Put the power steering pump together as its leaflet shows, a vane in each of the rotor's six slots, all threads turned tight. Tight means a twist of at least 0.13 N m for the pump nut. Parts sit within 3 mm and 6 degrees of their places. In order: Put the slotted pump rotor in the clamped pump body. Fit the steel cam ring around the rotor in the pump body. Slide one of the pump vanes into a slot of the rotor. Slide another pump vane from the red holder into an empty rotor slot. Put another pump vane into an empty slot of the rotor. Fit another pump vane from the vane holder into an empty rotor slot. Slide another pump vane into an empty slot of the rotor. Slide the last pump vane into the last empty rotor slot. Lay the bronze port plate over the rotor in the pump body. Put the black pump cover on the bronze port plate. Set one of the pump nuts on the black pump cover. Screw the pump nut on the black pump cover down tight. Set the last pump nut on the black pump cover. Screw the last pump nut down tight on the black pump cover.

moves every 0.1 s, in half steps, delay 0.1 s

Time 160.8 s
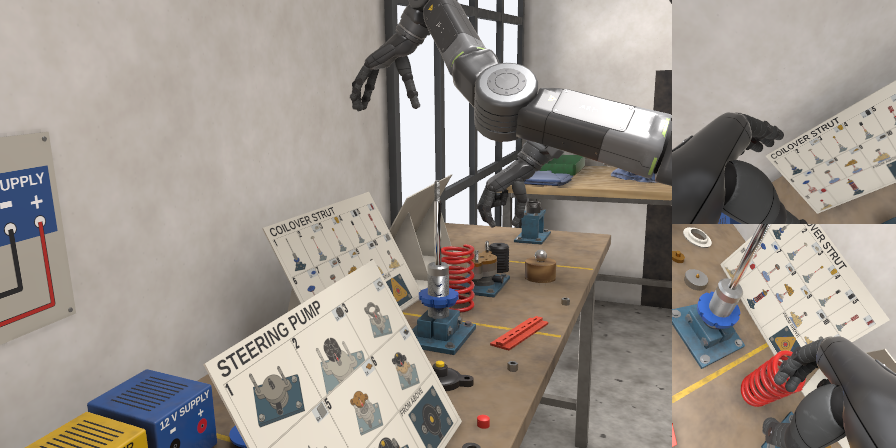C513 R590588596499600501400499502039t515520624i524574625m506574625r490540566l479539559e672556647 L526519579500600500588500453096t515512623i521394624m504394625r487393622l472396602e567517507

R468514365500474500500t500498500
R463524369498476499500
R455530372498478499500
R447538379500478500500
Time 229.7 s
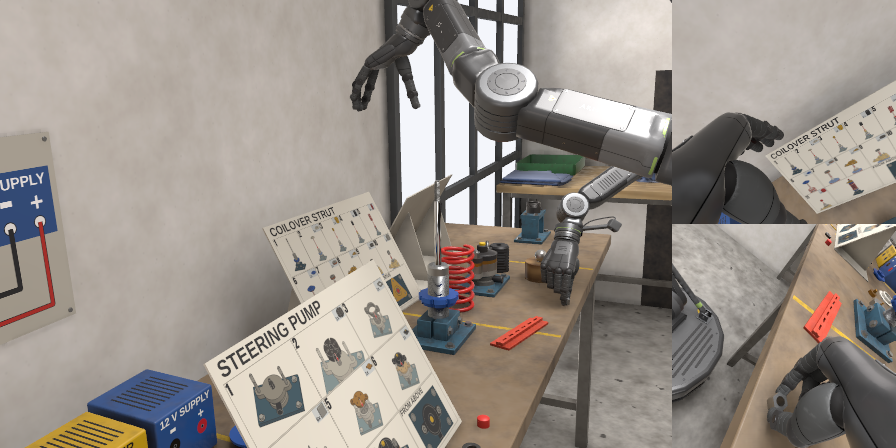C513 R630640612500600500446500416004t515533624i516560625m506544566r490540558l479540553e706553648 L526519579500600500588500453096t515512623i521394624m504394625r487393622l472396602e567517507

R491454511
R479446529500498500500m500501498r500501499
R464442556
R448440582500496500500
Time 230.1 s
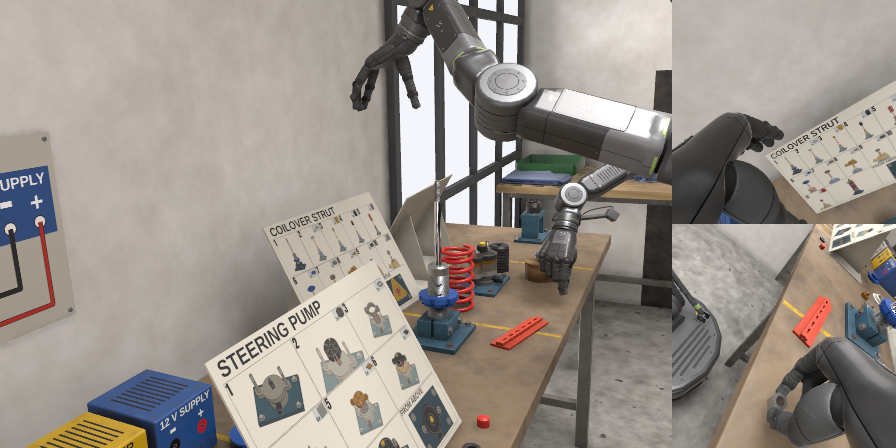C513 R629633614499600500447500415004t515533624i516560625m506544564r490541557l478541551e707550648 L526519579500600500588500453096t515512623i521394624m504394625r487393622l472396602e567517507

R438440594500494500500r499502499
R430440601500494500500
R429442602501494498500e428498508
R427446601e417496507
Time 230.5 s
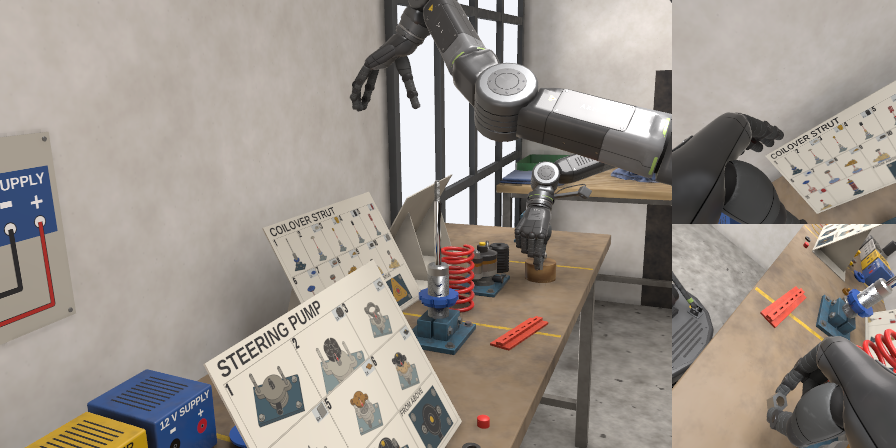C513 R618622632499600500449499414004t515533624i516560625m506545563r490543556l478541551e700550649 L526519579500600500588500453096t515512623i521394624m504394625r487393622l472396602e567517507

R424448598502496501500e404496504
R424452596
R429460587502498501500
R442474571
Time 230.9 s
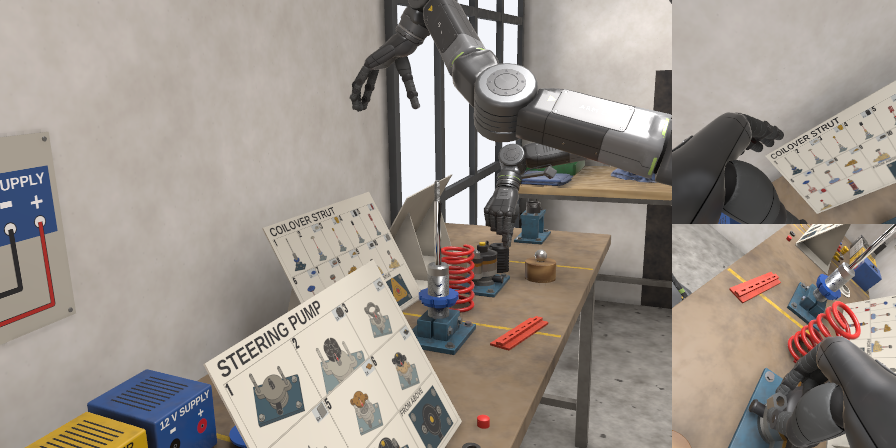C513 R603612652499600499452499412004t515533624i516560625m506545563r490543556l478541551e682550649 L526519579500600500588500453096t515512623i521394624m504394625r487393622l472396602e567517507

R463492542
R486506517
R499508502
hold
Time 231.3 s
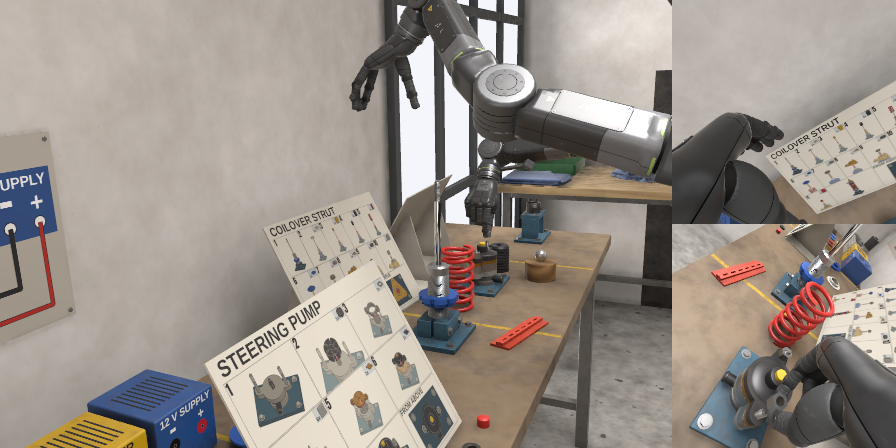C513 R594610661499600499452499412004t515533624i516560625m506545563r490543556l478541551e669550647 L525519579500600500588500453096t515512623i521394624m504394625r487393622l472396602e567517507

hold
hold
R500504500501500498500
R502510504
